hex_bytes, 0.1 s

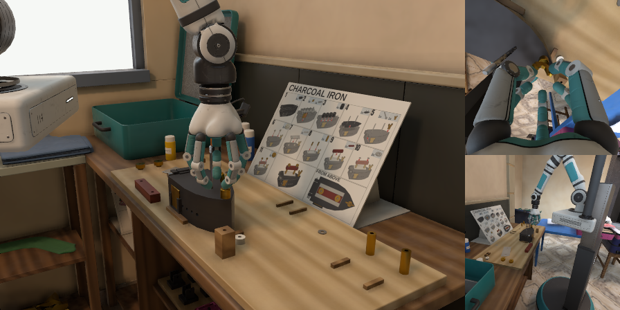R -33 284 797, 0 100 0, 3 0 -100, 40, tips 0 -27 146, 30 -10 148, 17 23 146, -16 22 147, -26 -8 147. Base. Camera 428, 0 29 96, 100 1 0

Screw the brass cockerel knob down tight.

8018007F47FE8017F6B528007DD7F780C80080080E8077F97F68167FE7EB7F37FE800800800
